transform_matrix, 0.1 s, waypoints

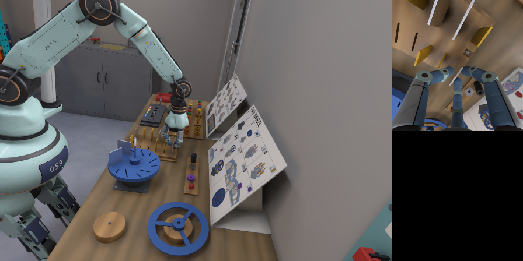R 487 177 69, 0 0 -100, 99 10 0, 18, tips 0 -17 147, 15 9 147, -15 8 147. Base. Camera 607 -606 569, -4 88 -47, 98 12 14
matrix: -0.102 0.995 -0.001 0.487 0.995 0.102 -0.003 0.177 -0.003 -0.001 -1.000 0.069; gripper: 0.018; thumb: 0.000 -0.017 0.147; index: 0.015 0.009 0.147; middle: -0.015 0.008 0.147
base: 0.000 0.000 0.000

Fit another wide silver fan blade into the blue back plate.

matrix: -0.112 0.994 0.001 0.487 0.994 0.112 -0.001 0.177 -0.001 0.001 -1.000 0.069; gripper: 0.007; thumb: 0.000 -0.012 0.147; index: 0.010 0.006 0.147; middle: -0.010 0.005 0.147
base: -0.001 0.000 0.000
